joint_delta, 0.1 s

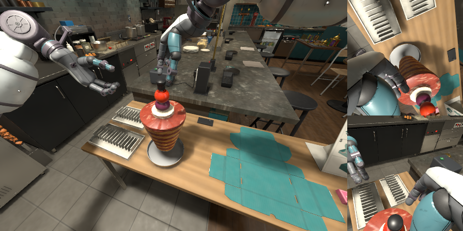R joints 146 36 -98 110 105 -57 54, 624 80 457, -28 25 -93, 86 50 -13, 45, tips 22 13 153, 22 103 154, 9 55 93. L joints 74 59 -16 104 120 -100 131, 623 276 434, -8 -99 -8, 0 -8 100, 43, tips 22 -26 153, 30 -89 155, 6 -89 155. Torso joints 432. Base. Head 6 41. Camera 222 9 623, 75 8 -66, 10 -99 0

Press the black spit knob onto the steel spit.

R492515503461525484439499t500500500i500500500m500499499 L501499499499499500500501t500500500i500500500m500500500 B500500500 E501500
